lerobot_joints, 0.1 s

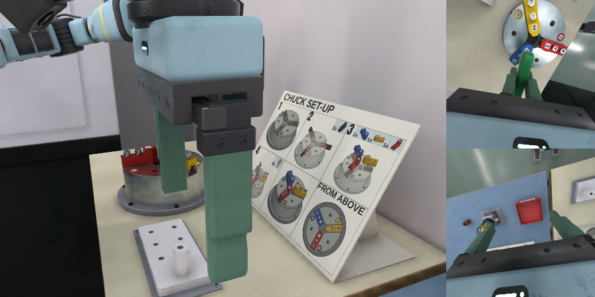R joints 4 113 16 125 -66 85 -142, 312 -388 300, 0 0 -100, 0 100 0, 110. L joints 105 60 -84 103 -85 100 -42, 446 337 263, 1 -1 -100, -100 -8 -1, 17. Torso joints 508. Base. Camera 255 -598 413, 34 89 -31, 93 -36 -2
{"right_j1.pos": 4.4, "right_j2.pos": 112.6, "right_j3.pos": 15.8, "right_j4.pos": 125.1, "right_j5.pos": -66.0, "right_j6.pos": 85.0, "right_j7.pos": -141.8, "right_grip.pos": 100, "left_j1.pos": 105.5, "left_j2.pos": 59.7, "left_j3.pos": -83.6, "left_j4.pos": 102.7, "left_j5.pos": -84.9, "left_j6.pos": 99.7, "left_j7.pos": -41.7, "left_grip.pos": 16, "t1.pos": 508.3, "forward.pos": 0.0, "left.pos": 0.0, "turn_left.pos": 0.0}

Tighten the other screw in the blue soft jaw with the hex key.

{"right_j1.pos": 4.4, "right_j2.pos": 112.6, "right_j3.pos": 15.9, "right_j4.pos": 125.1, "right_j5.pos": -66.0, "right_j6.pos": 84.9, "right_j7.pos": -141.8, "right_grip.pos": 100, "left_j1.pos": 105.1, "left_j2.pos": 59.5, "left_j3.pos": -83.2, "left_j4.pos": 102.4, "left_j5.pos": -84.9, "left_j6.pos": 99.8, "left_j7.pos": -12.9, "left_grip.pos": 0, "t1.pos": 508.5, "forward.pos": 0.0, "left.pos": 0.1, "turn_left.pos": 0.0}
